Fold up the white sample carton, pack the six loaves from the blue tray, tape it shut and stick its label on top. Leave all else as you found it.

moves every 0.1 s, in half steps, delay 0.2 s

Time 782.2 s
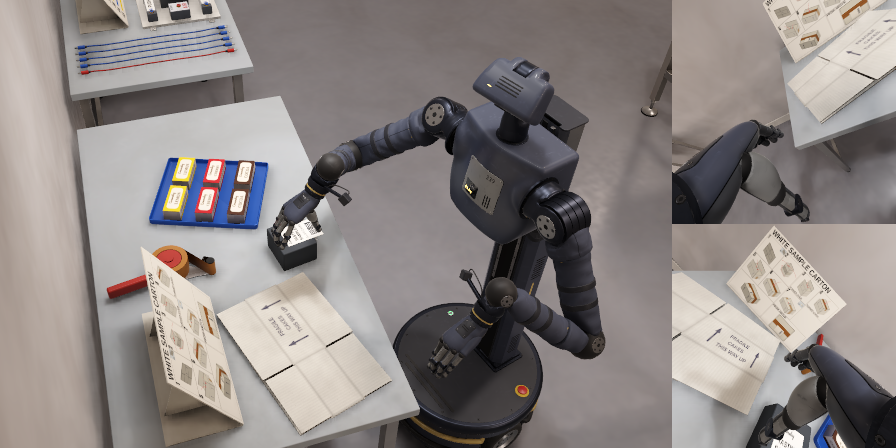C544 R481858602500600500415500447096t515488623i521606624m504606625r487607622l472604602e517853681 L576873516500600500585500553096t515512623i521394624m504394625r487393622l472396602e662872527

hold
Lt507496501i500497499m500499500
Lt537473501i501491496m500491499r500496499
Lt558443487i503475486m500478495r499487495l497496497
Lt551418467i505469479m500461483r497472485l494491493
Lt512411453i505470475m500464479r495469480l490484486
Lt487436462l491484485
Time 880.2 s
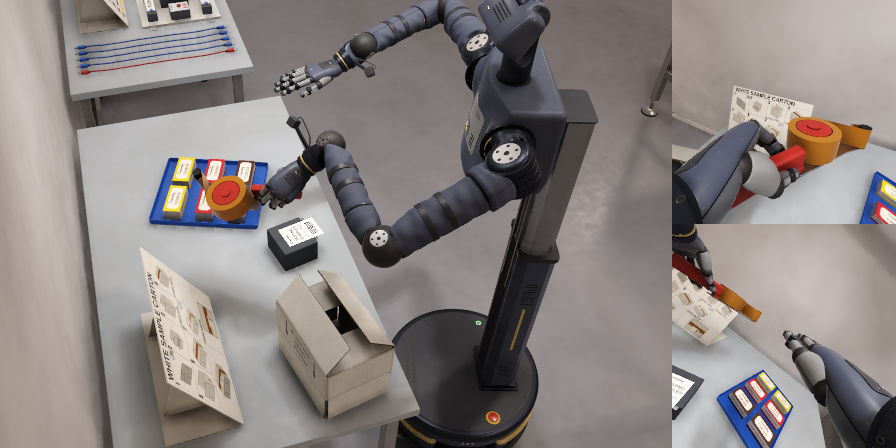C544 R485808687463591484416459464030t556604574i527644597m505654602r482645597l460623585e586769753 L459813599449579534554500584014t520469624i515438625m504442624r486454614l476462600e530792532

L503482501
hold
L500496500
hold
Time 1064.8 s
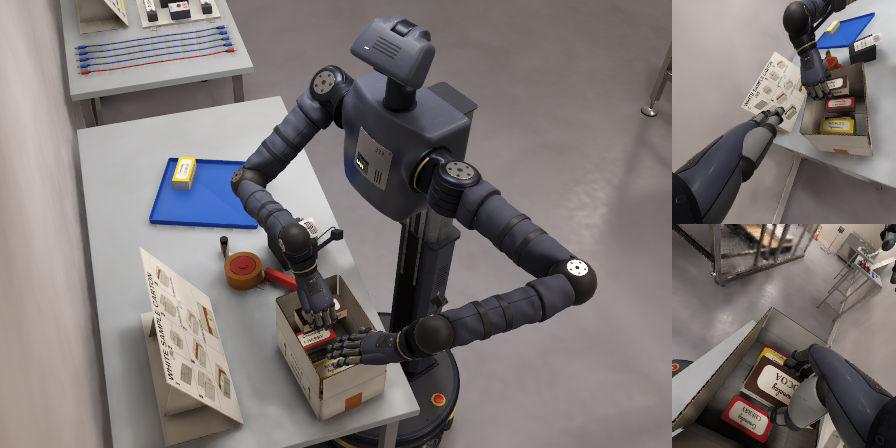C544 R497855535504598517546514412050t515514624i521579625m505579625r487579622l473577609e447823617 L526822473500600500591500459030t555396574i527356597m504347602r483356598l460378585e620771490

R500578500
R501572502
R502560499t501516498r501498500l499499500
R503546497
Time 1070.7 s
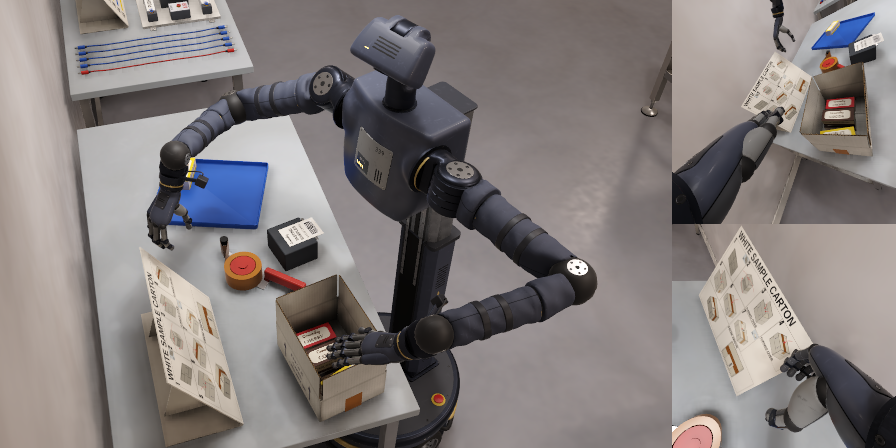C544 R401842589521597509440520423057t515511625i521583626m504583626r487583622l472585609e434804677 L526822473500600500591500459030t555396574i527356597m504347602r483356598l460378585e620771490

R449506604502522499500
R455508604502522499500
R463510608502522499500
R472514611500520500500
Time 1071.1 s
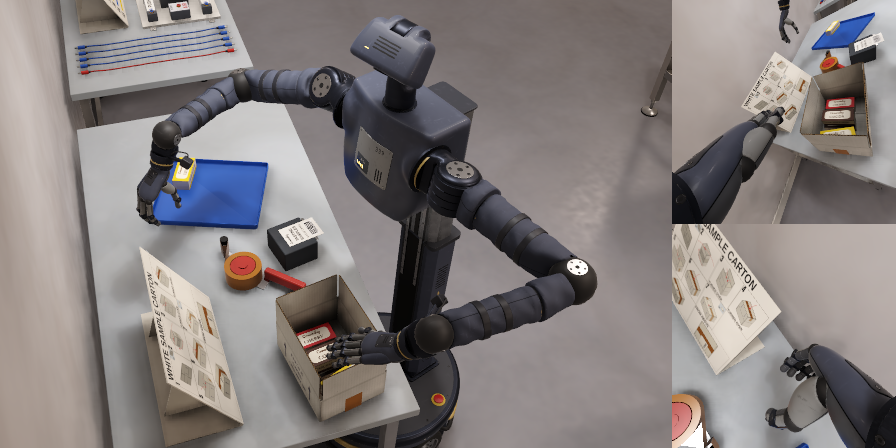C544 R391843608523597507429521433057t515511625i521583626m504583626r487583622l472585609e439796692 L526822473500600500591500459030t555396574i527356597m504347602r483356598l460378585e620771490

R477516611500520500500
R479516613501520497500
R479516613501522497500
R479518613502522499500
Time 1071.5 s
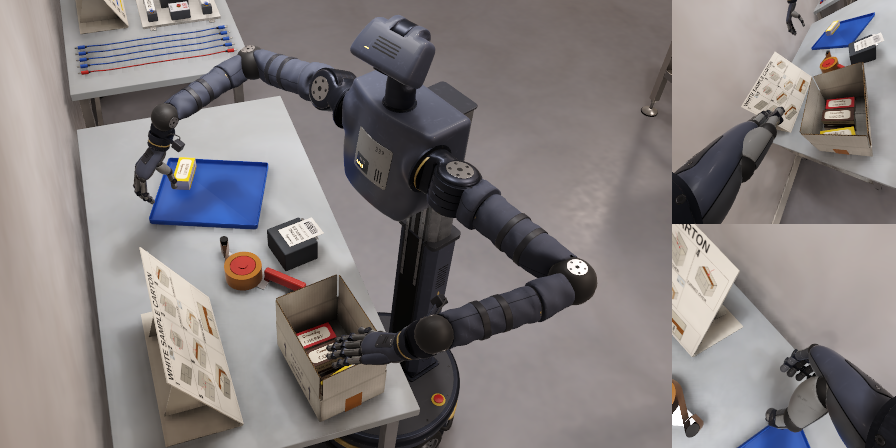C544 R384846631524597503420522444057t515511625i521583626m504583626r487583622l472585609e446785704 L526822473500600500591500459030t555396574i527356597m504347602r483356598l460378585e620771490

R486522613500522500500
R489524611500522500500
R496528611502522499500
R502534611501522497500
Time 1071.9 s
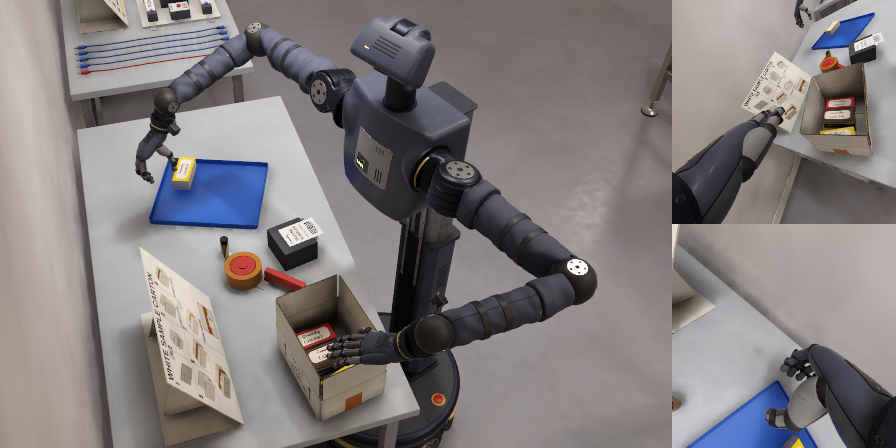C544 R380850658525597499411523460057t515511625i521583626m504583626r487583622l472585609e451770711 L526822473500600500591500459030t555396574i527356597m504347602r483356598l460378585e620771490

R506538610501522497500
R508540609502522499500
R508546605500522500500
R510554598499524498500
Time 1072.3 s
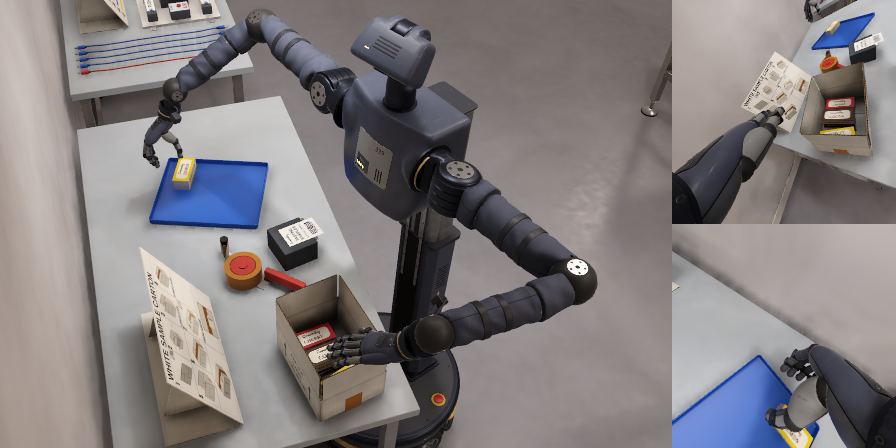C544 R380857682526596496406524475057t515511625i521583626m504583626r487583622l472585609e453762712 L526822473500600500591500459030t555396574i527356597m504347602r483356598l460378585e620771490

R513562587501526497500
R512566574502524499500
R510554554502518499500
R508536535500512500500
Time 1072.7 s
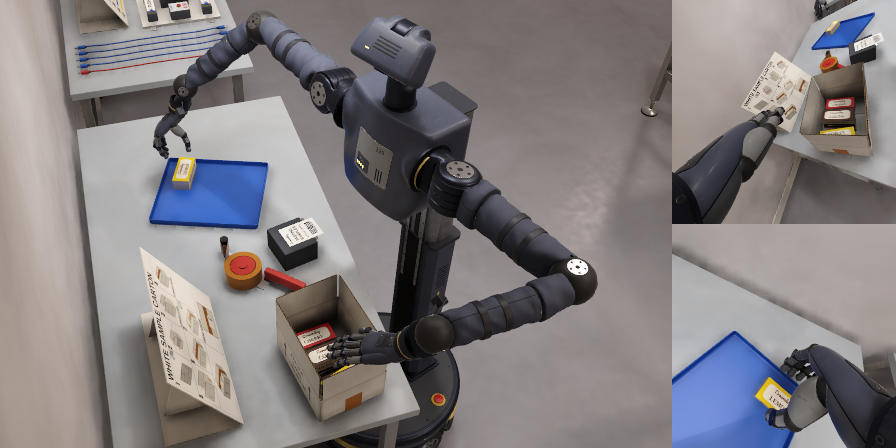C544 R382868702526596491404525492057t515511625i521583626m504583626r487583622l472585609e453765712 L526822474500600500591500459030t555396574i527356597m504347602r483356598l460378585e620771490

R504518518500508500500
hold
hold
hold
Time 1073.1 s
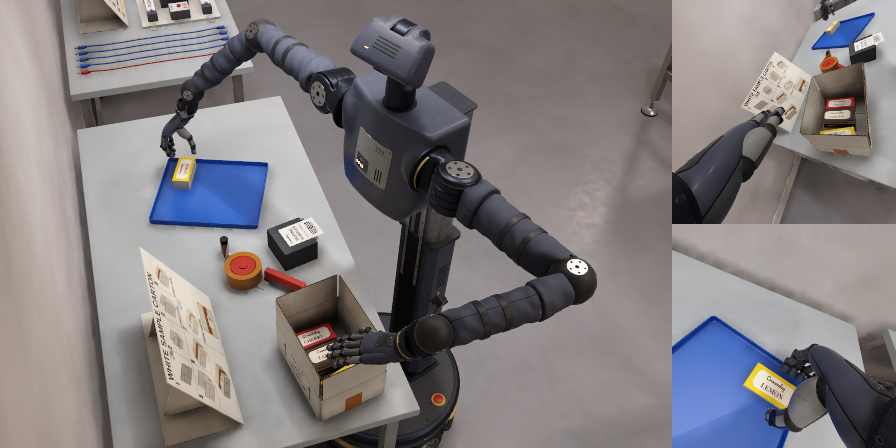C544 R383877711525596488403526502057t515511625i521583626m504583626r487583622l472585609e453770712 L526822474500600500591500459030t555396574i527356597m504347602r483356598l460378585e620771490

R500510500t500495500i500505500m500505500r500505500l501502501
R498522501
R494538502
R491548503500502500500l500503499
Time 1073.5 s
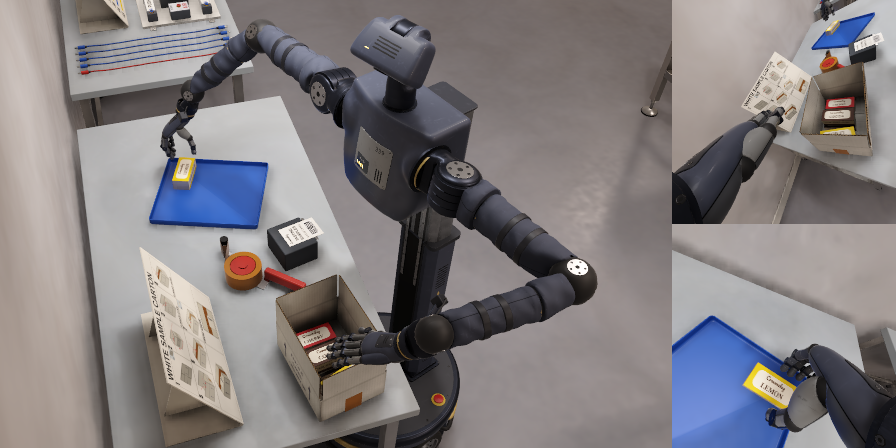C544 R383877711525596488403526502057t515511625i521583626m504583626r487584622l472585609e452771712 L526822473500600500591500459030t555396574i527356597m504347602r483356598l460378585e620771490

R492554503
R495550504
R496542501
R498536501
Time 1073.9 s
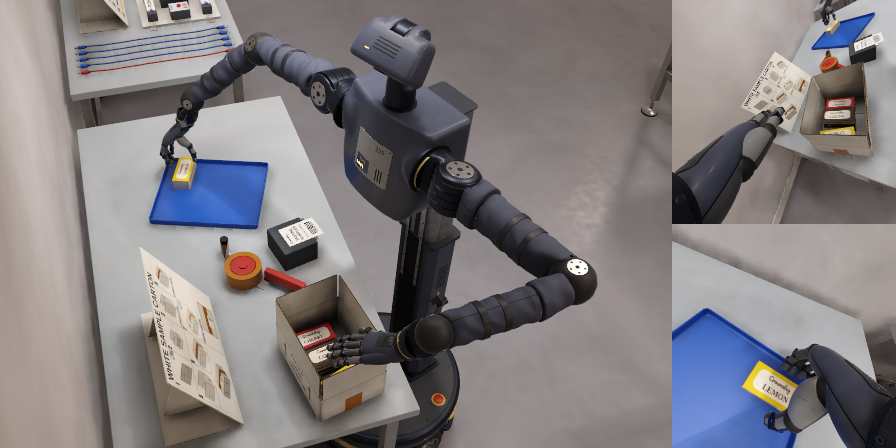C544 R382887711525596488403526503067t515506625i521588626m504588626r487588622l473590609e451781710 L526822473500600500591500459030t555396574i527356597m504347602r483356598l460378585e620771490

R498534501
R500532500
R500524500
R500516500
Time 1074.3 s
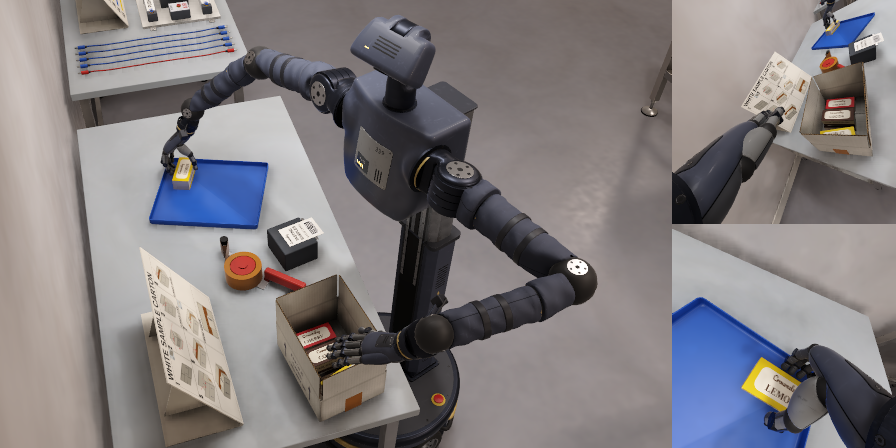C544 R381895712525596488403526503067t515506625i521588626m504588626r487588622l473591609e451790707 L526822473500600500591500459030t555396574i527356597m504347602r483356598l460378585e620771490

R500508500
hold
hold
hold
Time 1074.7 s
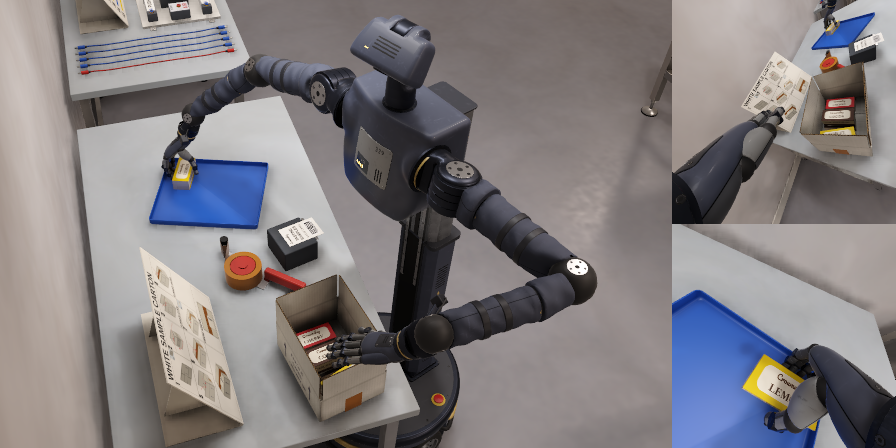C544 R381899712525596488403526503067t515506625i521588626m504587626r487588622l473591609e451795705 L526822473500600500591500459030t555396574i527356597m504347602r483356598l460378585e620771490

Rt500507500i500492500m500492500r500492500l500490501
Rt500511500i500489500m500488500r500488500l500487501
Ri500489500m500488500r500488500l500488500
Rt499505500i500488500m500488500r500488500l500491499
Rt500504499i500499499m500500499r500499500l500499500
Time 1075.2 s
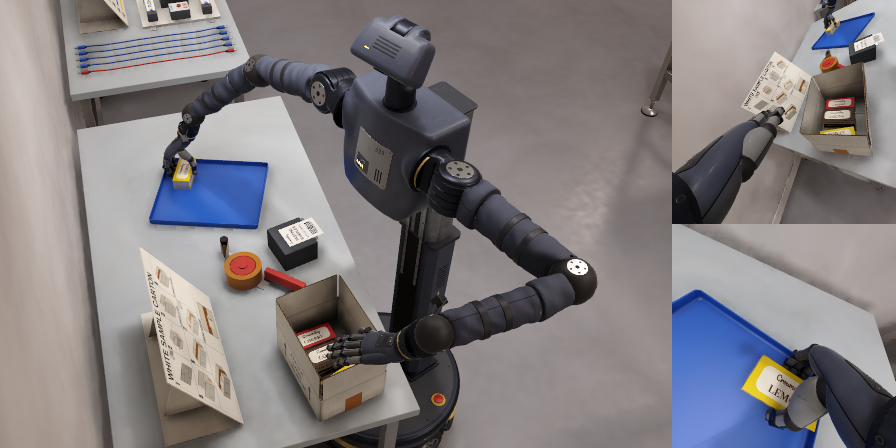C544 R381899712525596488403526503054t515511625i521580626m504580626r487580622l473580610e451795705 L526822473500600500591500459030t555396574i527356597m504347602r483356598l460378585e620771490

Rt500511499i500498499m500500499r500499499
Rt500518498i500498499m500501498
Ri500495500m500498499
Rt500516498i500491499m500494499r501499500l500497500
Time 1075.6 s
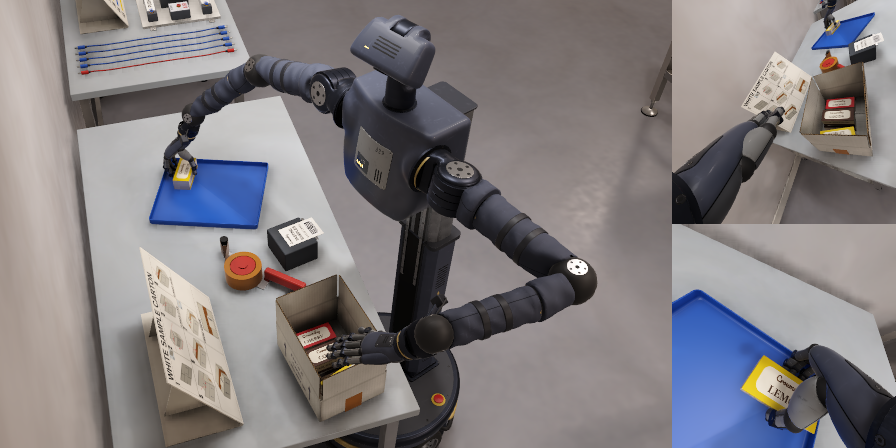C544 R381899712525596488403526503053t516511624i521579625m504579626r487578622l473577610e451795705 L526822473500600500591500459030t555396574i527356597m504347602r483356598l460378585e620771490

Rt500514498m500493499
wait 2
R500492500
R500480500
R501462502
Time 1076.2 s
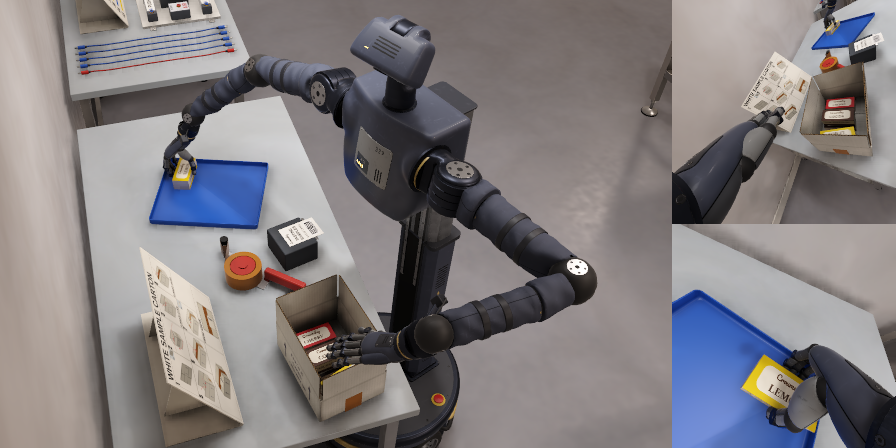C544 R381899712525596488403526503051t516513624i521579625m504579625r488578622l473575610e451795705 L526822473500600500591500459030t555396574i527356597m504347602r483356598l460378585e620771490

R502446499
R500426500
R499412496
R498404488500496500500
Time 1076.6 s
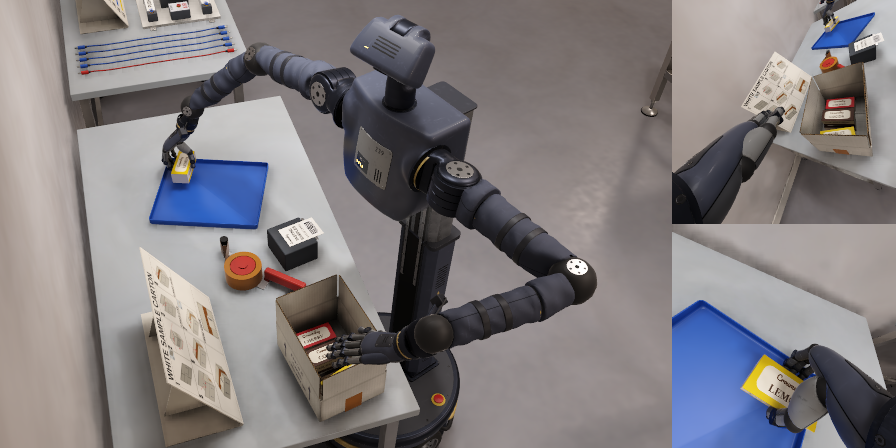C544 R381890712525596488403526503051t516513624i521579625m504579625r488578622l473575610e451787708 L526822474500600500591500459030t555396574i527356597m504347602r483356598l460378585e620771490

R499400477500492500500
R496398463499486498500
R493400449499480498500e517436507
R495410434500476500500e517452507
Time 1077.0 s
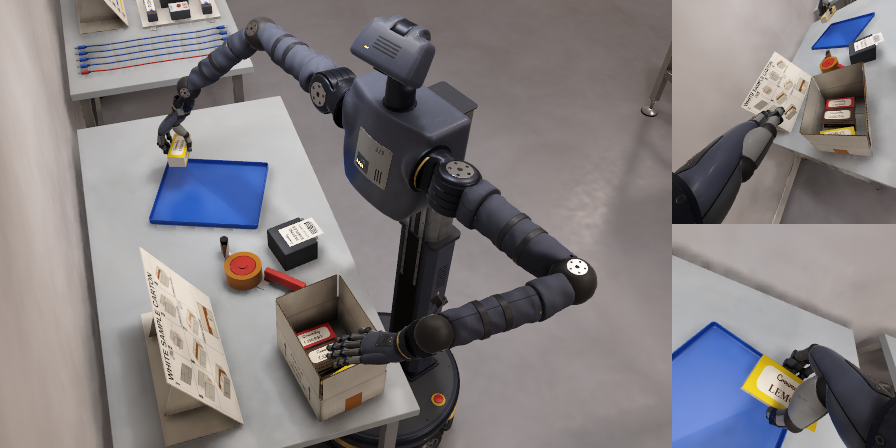C544 R381873710525596489403525500051t516513624i521579625m504579625r488578622l473575610e453769712 L526822474500600500591500459030t555396574i527356597m504347602r483356598l460378585e620771490

R496422421500476500500e511462502
R496438408499476498500
R499452399499476498500
R499458392498476501500
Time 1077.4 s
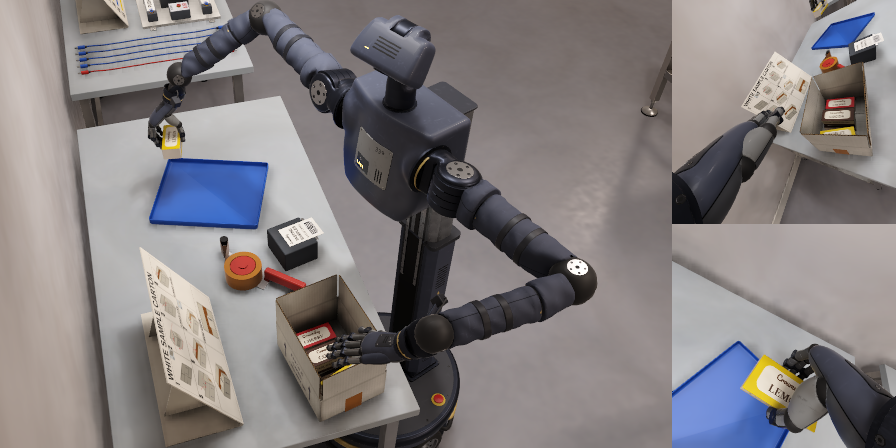C544 R380852694527596495405525483051t516513624i521579625m504579625r488578622l473575610e456757713 L526821474500600500591500459030t555396574i527356597m504347602r483356598l460378585e620771490

R503462391498476501500
R509470389499474498500
R514478387499474498500
R518488386498476501500
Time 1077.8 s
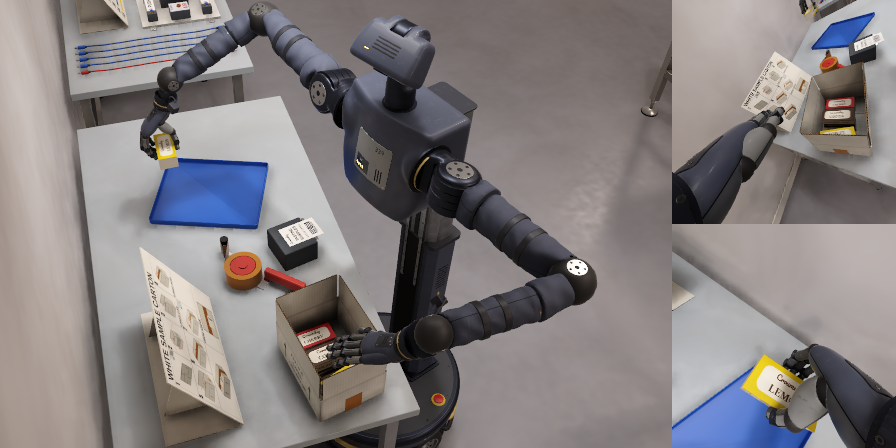C544 R380843671527596499409526466051t516513624i521579625m504579625r488578622l473575610e455757712 L526822473500600500591500459030t555396574i527356597m504347602r483356598l460378585e620771490

R523492387498478501500
R525496388500476500500
R525496388500476500500t499515498r499498500
R531498386498476501500
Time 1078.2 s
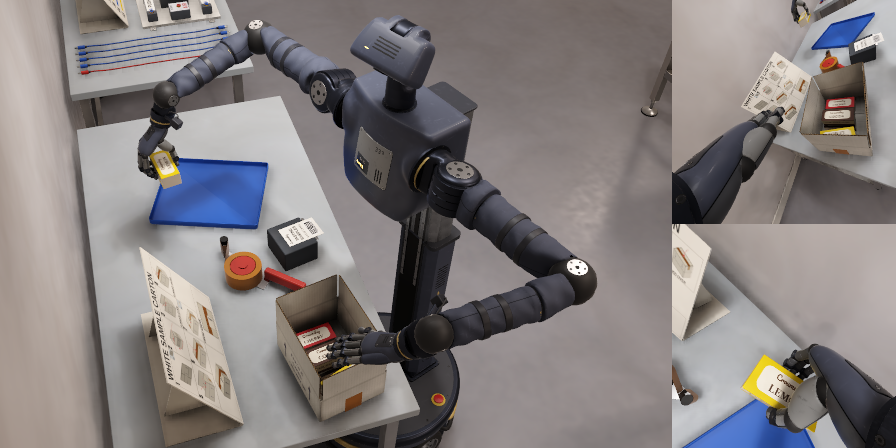C544 R384841648527596504417526451051t516513624i521579625m504579625r488578622l473575610e451770711 L526822473500600500591500459030t555396574i527356597m504347602r483356598l460378585e620771490

R536496388498476501500
R544498392500476500500
R551498396500476500500
R556500397499474498500
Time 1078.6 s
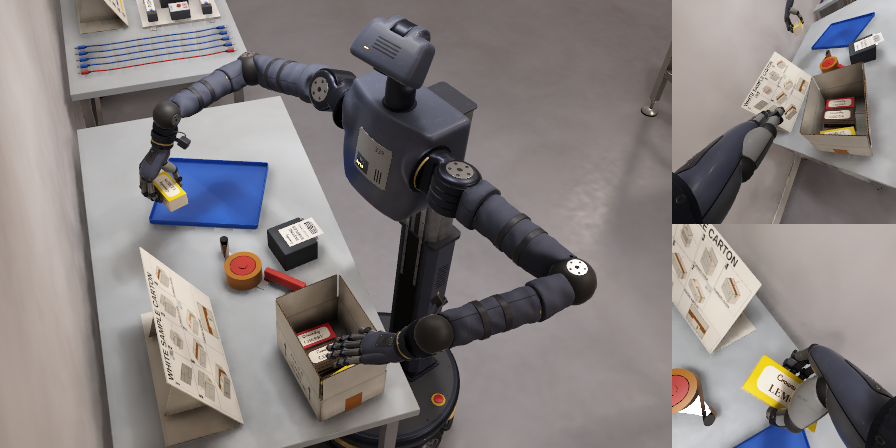C544 R390840627526596508426525438051t515513624i521579625m504579625r487578622l473575610e444790701 L526822473500600500591500459030t555396574i527356597m504347602r483356598l460378585e620771490

R558500398499474498500
R559500400500476500500
R561500401500476500500
R567500405500474500500
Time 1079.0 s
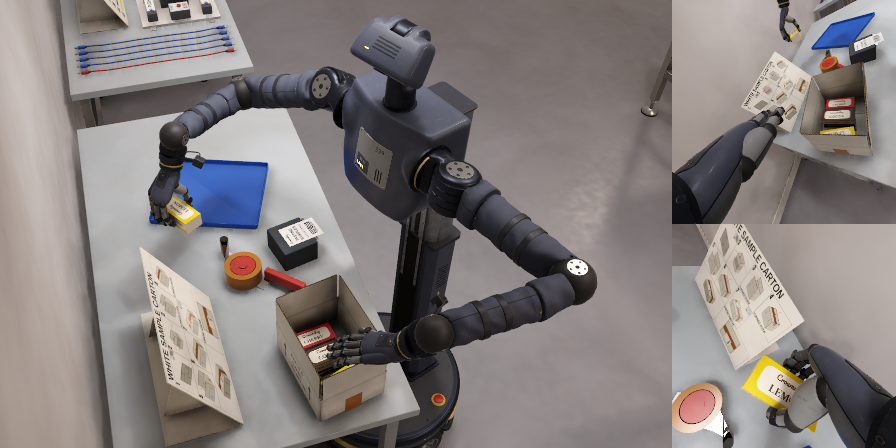C544 R401840605525596513439526425051t515513624i521579625m504579625r487578622l473575610e439802688 L526822473500600500591500459030t555396574i527356597m504347602r483356598l460378585e620771490

R573500410498472501500
R579500416498472501500
R583502421500474500500
R586502422500474500500
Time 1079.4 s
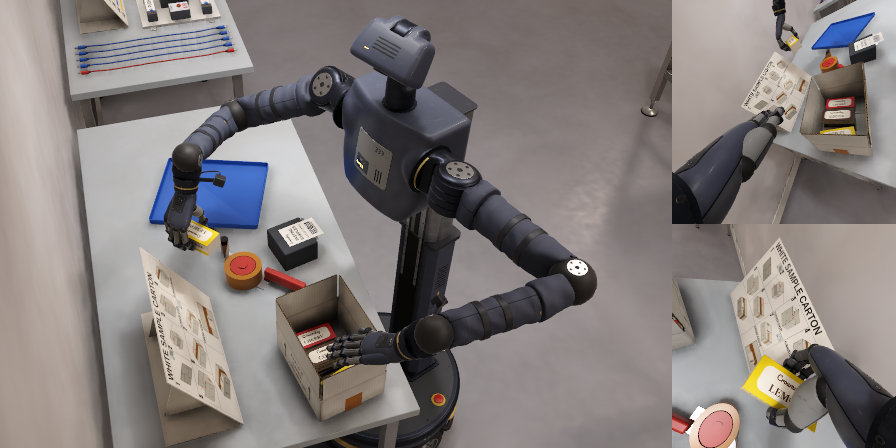C544 R417840582521596518456525414051t515513624i521579625m504579625r487578622l473575610e435809672 L526822473500600500591500459030t555396574i527356597m504347602r483356598l460378585e620771490

R588502424499472498500
R592502429500470500500
R596504434500470500500
R601502442500470500500
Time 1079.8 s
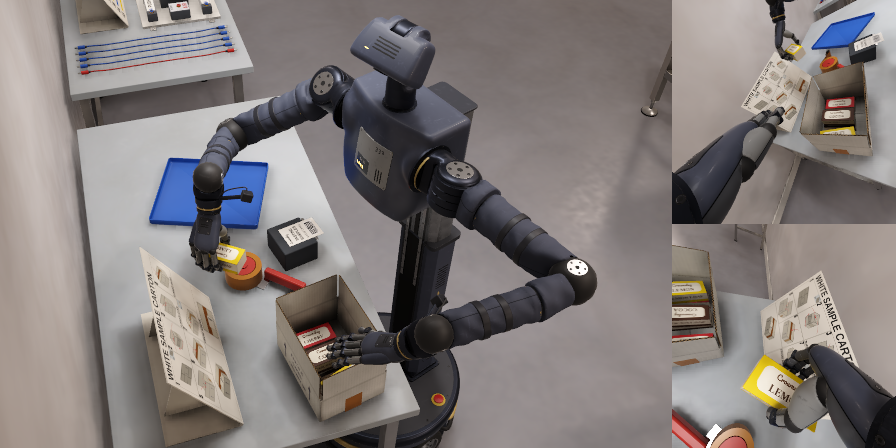C544 R435841566517596522474526407051t515513624i521579625m504579625r487578622l473575610e434814656 L526822473500600500591500459030t555396574i527356597m504347602r483356598l460378585e620771490

R603504448497468499500
R607504453497466499500
R609502459500464500500
R611500466500462500500
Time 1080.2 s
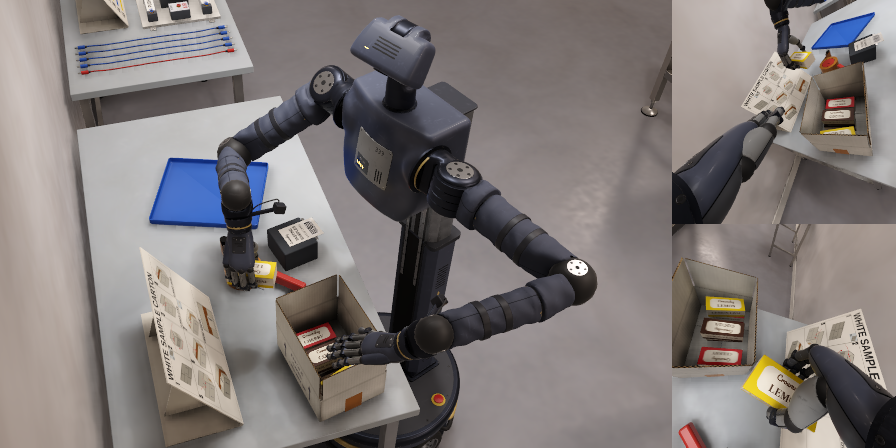C544 R454842555512596525494526404051t515513624i521579625m504579625r487578622l473575610e436818640 L526822473500600500591500459030t555396574i527356597m504347602r483356598l460378585e620771490

R611502473500460500500
R604502482500458500500
R591500488500458500500i499492499r501497499
R566500495499466498500
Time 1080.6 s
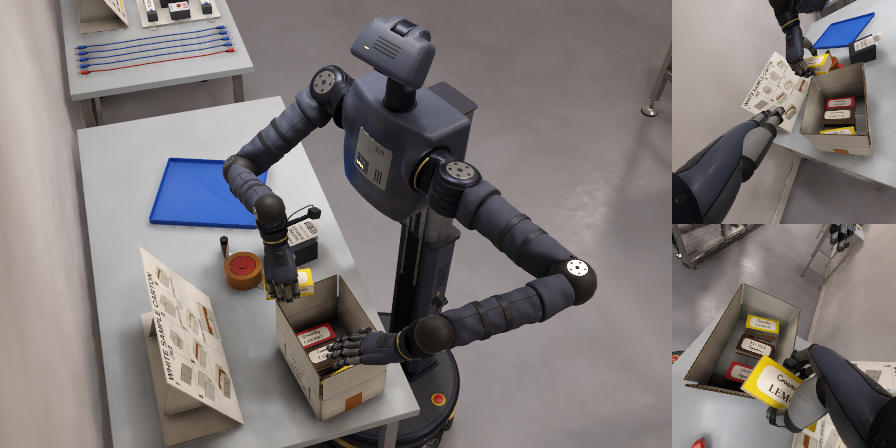C544 R480843547504596528525526407051t515513624i521579625m504579625r487578622l473575610e441820625 L526822473500600500591500459030t555396574i527356597m504347602r483356598l460378585e620771490

R541500497499476498500
R517500501499488498500
R504500501
hold
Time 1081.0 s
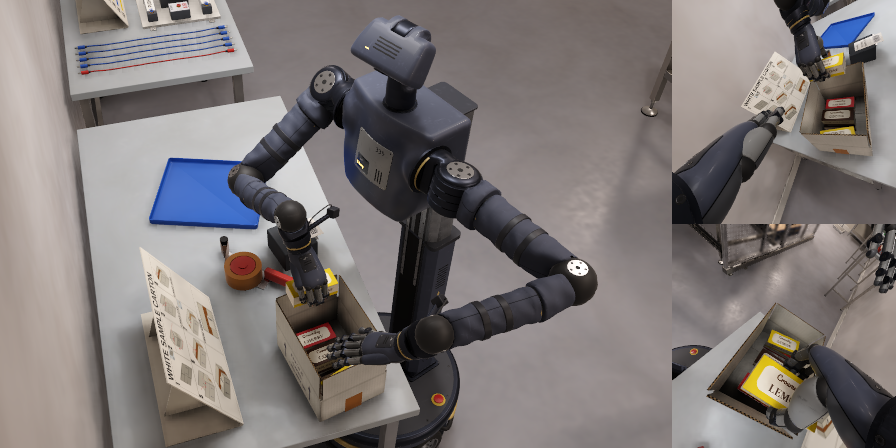C544 R492843545497596527545526414051t515513624i521579625m504579625r487578621l473575610e445820616 L526822473500600500591500459030t555396574i527356597m504347602r483356598l460378585e620771490

hold
hold
R500516500
R500534500
R500558500
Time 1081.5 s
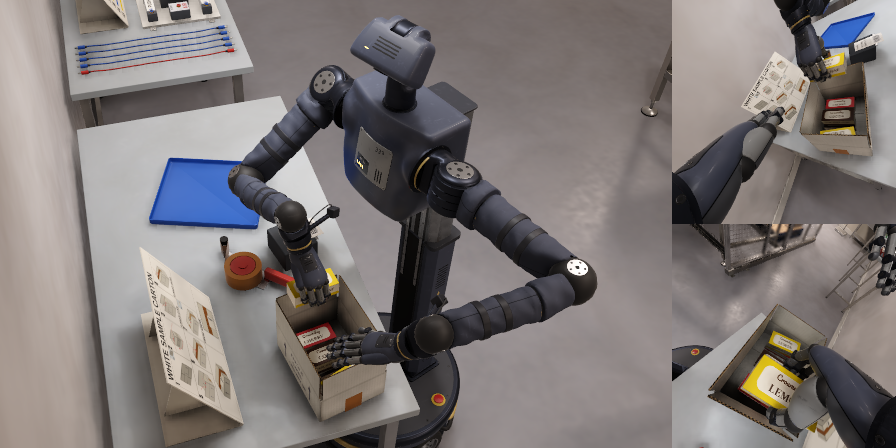C544 R492843545498596527545525415051t515513624i521579625m504579625r487578621l473575610e445821616 L526822473500600500591500459030t555396574i527356597m504347602r483356598l460378585e620771490

R500576500
R500588500
R500590500
R501590502
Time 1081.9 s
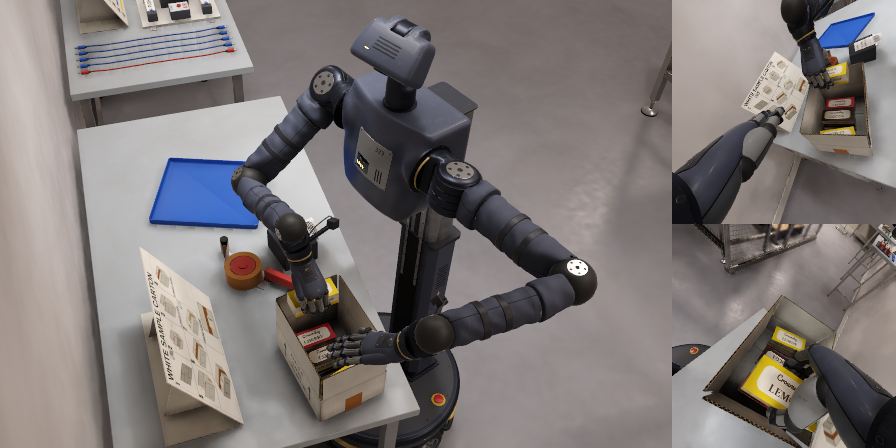C544 R492852545498596528545525415051t515513624i521579625m504579625r487578621l473575610e447825620 L526822473500600500591500459030t555396574i527356597m504347602r483356598l460378585e620771490

R501586502
R500576500
R500566500
R500552500
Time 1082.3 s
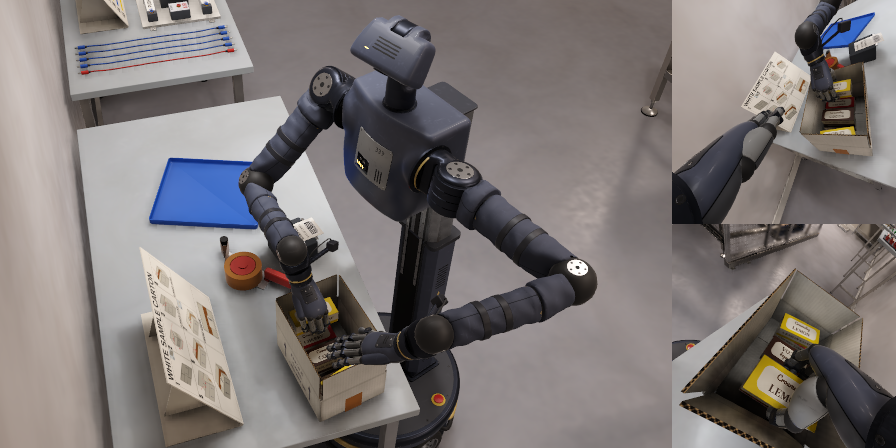C544 R492874545498596528545526415051t515513624i521579625m504579625r487578621l473575610e451831625 L526822473500600500591500459030t555396574i527356597m504347602r483356598l460378585e620771490

R501540502
R500526500
R500518500t498515498r500499500
R500508500
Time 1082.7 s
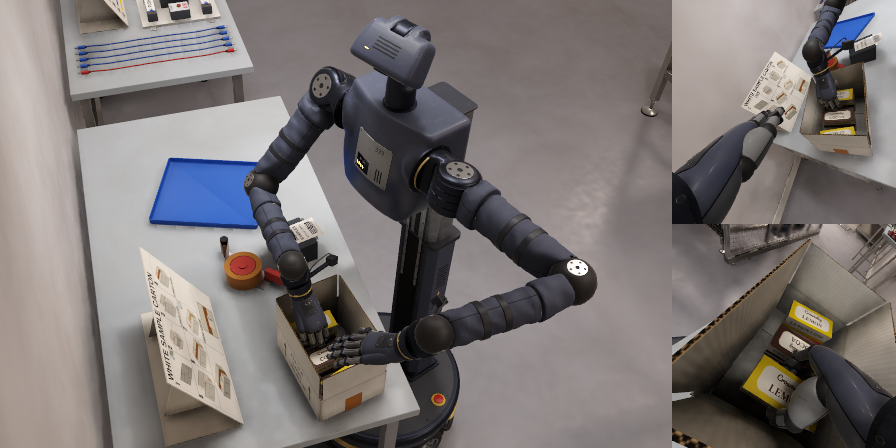C544 R492885545498596528545525415051t515513624i521579625m504579625r487578621l473575610e455834627 L526822473500600500591500459030t555396574i527356597m504347602r483356598l460378585e620771490

hold
R500500500501500502500t499514499l501501500
hold
hold
